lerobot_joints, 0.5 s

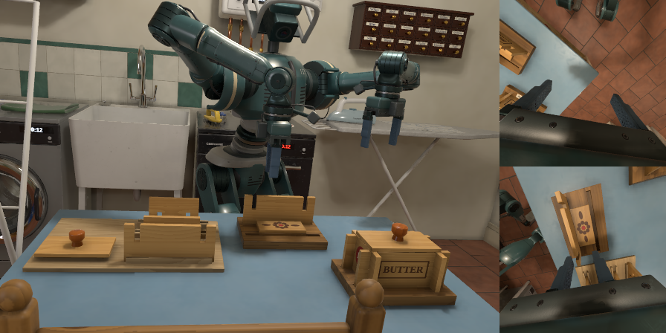R joints -44 131 37 108 -67 68 -23, 437 -289 170, 0 0 -100, 89 -46 0, 36. L joints 102 19 -89 85 -79 96 -113, 478 46 229, 0 0 -100, 0 100 0, 110. Torso joints 347. Base. Camera 1151 -880 424, -78 57 -26, 57 82 8
{"right_j1.pos": -44.4, "right_j2.pos": 130.6, "right_j3.pos": 36.5, "right_j4.pos": 107.6, "right_j5.pos": -66.6, "right_j6.pos": 68.2, "right_j7.pos": -22.7, "right_grip.pos": 33, "left_j1.pos": 101.9, "left_j2.pos": 19.2, "left_j3.pos": -89.1, "left_j4.pos": 85.3, "left_j5.pos": -79.1, "left_j6.pos": 95.6, "left_j7.pos": -113.2, "left_grip.pos": 100, "t1.pos": 346.9, "forward.pos": 0.0, "left.pos": 0.0, "turn_left.pos": 0.0}

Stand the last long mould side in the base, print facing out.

{"right_j1.pos": -44.3, "right_j2.pos": 119.5, "right_j3.pos": 31.1, "right_j4.pos": 95.2, "right_j5.pos": -70.2, "right_j6.pos": 72.2, "right_j7.pos": -42.3, "right_grip.pos": 33, "left_j1.pos": 101.9, "left_j2.pos": 19.2, "left_j3.pos": -89.1, "left_j4.pos": 85.4, "left_j5.pos": -79.1, "left_j6.pos": 95.6, "left_j7.pos": -113.2, "left_grip.pos": 100, "t1.pos": 347.1, "forward.pos": 0.0, "left.pos": 0.1, "turn_left.pos": 0.0}
